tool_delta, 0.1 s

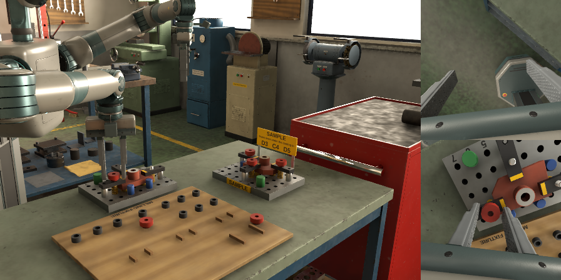R -267 459 1106, 0 100 0, 98 0 21, 42. L -97 267 1651, 0 100 0, -2 0 -100, 128. Base. Camera 540, 0 31 95, 100 -1 0

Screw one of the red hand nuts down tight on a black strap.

R500500501499500433500 L500500500 B500500500
